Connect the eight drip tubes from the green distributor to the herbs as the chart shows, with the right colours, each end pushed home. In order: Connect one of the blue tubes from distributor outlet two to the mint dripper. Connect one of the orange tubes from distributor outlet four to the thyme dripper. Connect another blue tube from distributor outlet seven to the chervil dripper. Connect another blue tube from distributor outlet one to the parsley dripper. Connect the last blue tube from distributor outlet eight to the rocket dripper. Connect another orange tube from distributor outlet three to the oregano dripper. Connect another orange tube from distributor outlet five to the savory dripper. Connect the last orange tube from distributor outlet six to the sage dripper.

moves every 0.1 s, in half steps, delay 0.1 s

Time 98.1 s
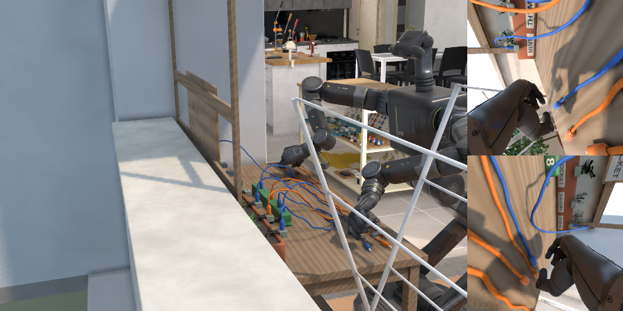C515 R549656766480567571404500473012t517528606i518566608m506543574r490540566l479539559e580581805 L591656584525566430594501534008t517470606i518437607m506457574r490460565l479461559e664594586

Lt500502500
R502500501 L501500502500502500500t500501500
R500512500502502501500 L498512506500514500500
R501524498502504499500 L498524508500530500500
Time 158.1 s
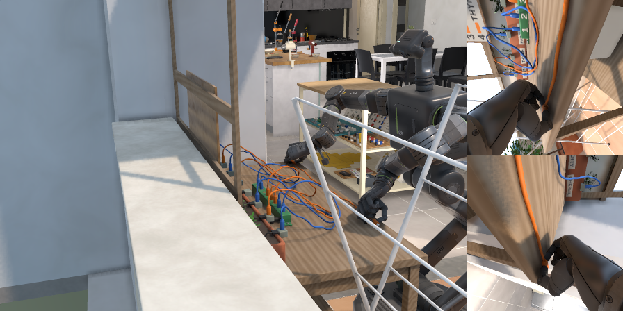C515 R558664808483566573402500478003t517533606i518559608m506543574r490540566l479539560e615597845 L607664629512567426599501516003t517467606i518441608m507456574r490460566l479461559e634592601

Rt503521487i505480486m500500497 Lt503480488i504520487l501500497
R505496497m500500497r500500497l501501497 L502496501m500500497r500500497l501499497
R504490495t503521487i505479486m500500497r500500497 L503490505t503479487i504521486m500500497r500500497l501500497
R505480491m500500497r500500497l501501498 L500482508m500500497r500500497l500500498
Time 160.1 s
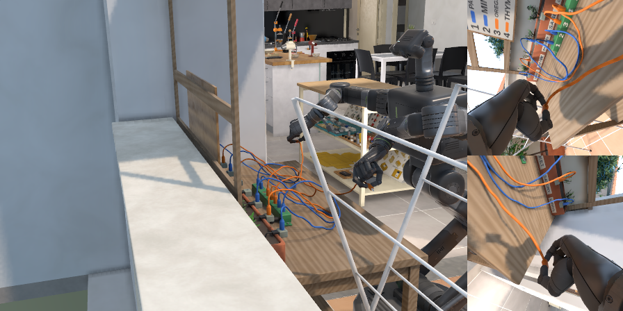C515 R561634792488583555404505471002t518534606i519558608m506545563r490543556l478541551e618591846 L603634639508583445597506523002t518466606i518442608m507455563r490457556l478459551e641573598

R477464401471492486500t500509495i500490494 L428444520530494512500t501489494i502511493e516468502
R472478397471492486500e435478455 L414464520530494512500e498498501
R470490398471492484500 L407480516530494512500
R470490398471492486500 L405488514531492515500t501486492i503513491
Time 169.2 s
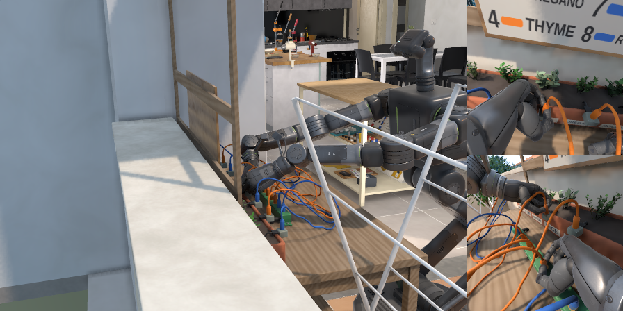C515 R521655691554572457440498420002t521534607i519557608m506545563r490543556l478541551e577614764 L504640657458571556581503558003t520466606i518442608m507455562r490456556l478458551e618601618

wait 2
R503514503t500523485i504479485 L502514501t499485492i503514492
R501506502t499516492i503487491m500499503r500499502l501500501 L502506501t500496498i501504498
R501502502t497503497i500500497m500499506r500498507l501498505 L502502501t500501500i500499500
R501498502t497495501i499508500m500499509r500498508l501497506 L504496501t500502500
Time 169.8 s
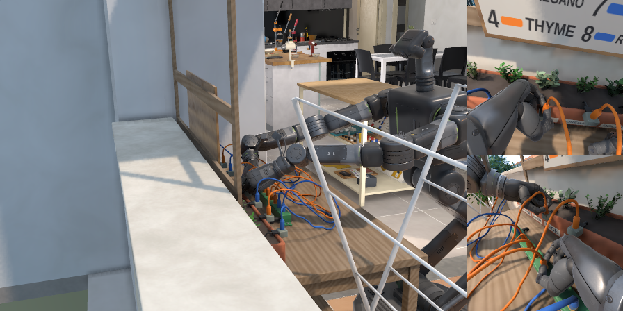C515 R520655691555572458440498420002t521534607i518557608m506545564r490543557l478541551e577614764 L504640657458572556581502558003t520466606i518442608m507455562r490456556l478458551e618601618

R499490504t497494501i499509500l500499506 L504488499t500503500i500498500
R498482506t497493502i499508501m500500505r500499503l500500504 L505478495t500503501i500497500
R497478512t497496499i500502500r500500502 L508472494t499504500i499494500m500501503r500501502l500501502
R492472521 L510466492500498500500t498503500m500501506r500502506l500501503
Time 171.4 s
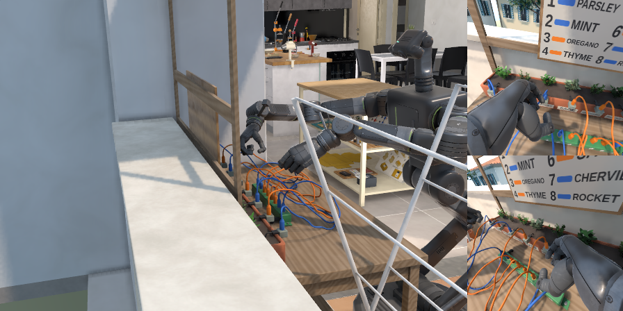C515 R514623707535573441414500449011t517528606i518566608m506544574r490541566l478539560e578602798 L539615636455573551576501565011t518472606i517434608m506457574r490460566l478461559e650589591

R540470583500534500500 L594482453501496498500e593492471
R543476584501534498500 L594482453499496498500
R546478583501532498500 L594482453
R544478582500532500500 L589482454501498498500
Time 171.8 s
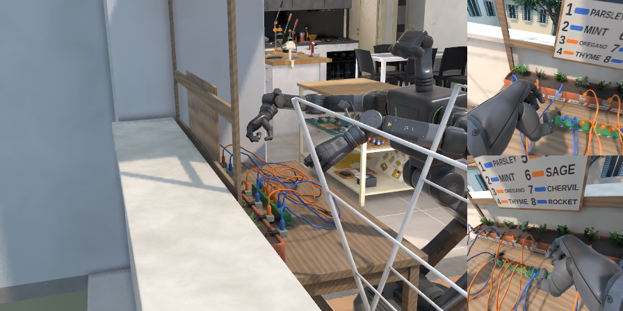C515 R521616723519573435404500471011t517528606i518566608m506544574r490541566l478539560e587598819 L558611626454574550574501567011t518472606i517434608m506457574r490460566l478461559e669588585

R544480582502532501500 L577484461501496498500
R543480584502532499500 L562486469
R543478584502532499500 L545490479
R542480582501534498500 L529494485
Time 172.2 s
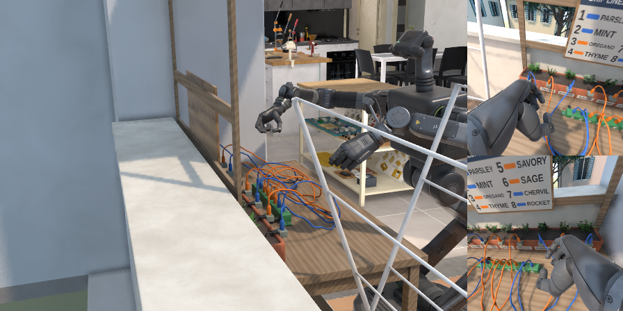C515 R530612740504574433400499494011t517528606i518566608m506544574r490541566l478539560e601595834 L573608618454574548572500569011t518472606i517434608m506457574r490460566l478461559e686589583

R537482570500534500500 L514496494501498498500
R530484558502532501500
R521488539502522499500 L500500500500500500500
R512494524501512498500 L500500500
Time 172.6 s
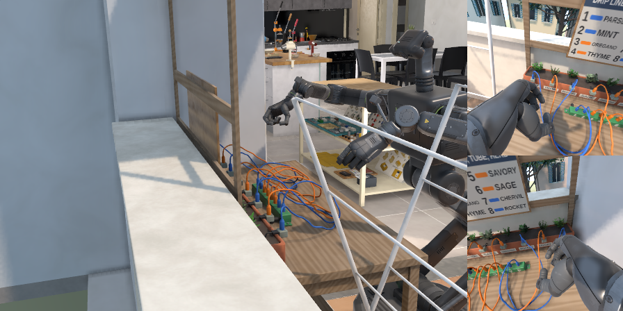C515 R537608755487574434402499518011t517528606i518566608m506544574r490541566l478539560e613592844 L577607616454575548572500570011t518472606i517434608m506457574r490460566l478461559e690589584

R505498512
hold
hold
hold
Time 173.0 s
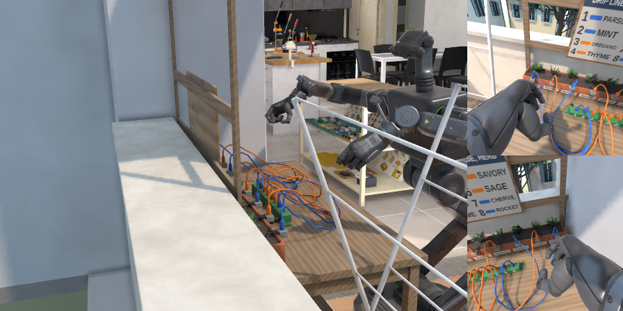C515 R538607758484574435403500523011t517528606i518566608m506544574r490541566l478539560e616592845 L577607616454574548572500569011t518472606i517434608m506457574r490460566l478461559e690589584

hold
hold
R500500500 L500500500
hold
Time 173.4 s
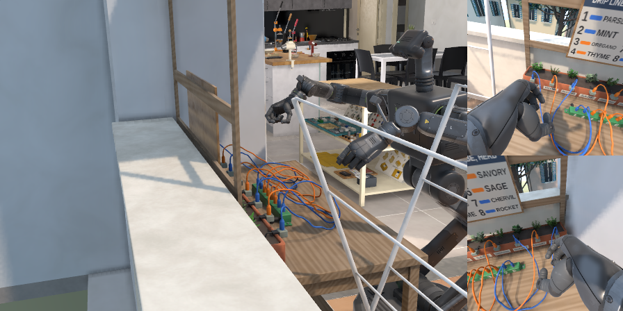C515 R538607758485574435403500523011t517528606i518566608m506544574r490541566l478539560e616592845 L577607616454574548572500569011t518472606i517434608m506457574r490460566l478461559e690589584

hold
L500498500
hold
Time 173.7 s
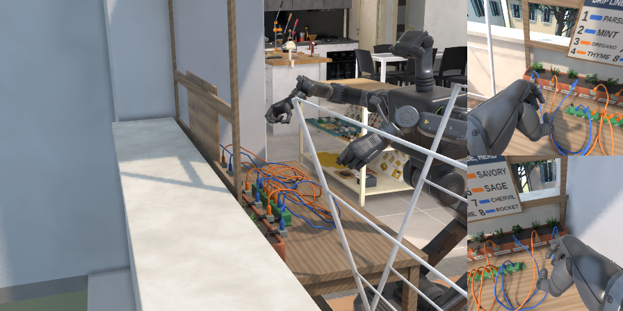C515 R538608758485574435403500523011t517528606i518566608m506544574r490541566l478539560e616592845 L577607616454574548572500569011t518472606i517434608m506457574r490460566l478461559e690589584

L500498500
done
